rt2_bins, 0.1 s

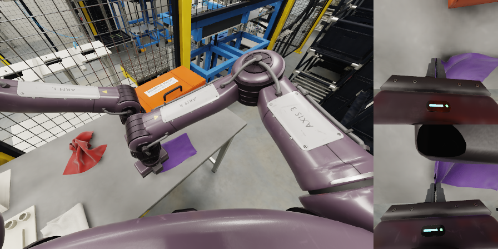R 338 101 54, 3 6 -100, 59 -81 -3, 4. L 434 144 56, -9 -1 -100, 44 -90 -4, 3. Base. Head -6 53. Camera 130 -5 621, 60 -6 -80, -10 -100 0

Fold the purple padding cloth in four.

0 126 132 124 127 128 130 255 126 132 123 126 128 128 255 128 128 128 128 128
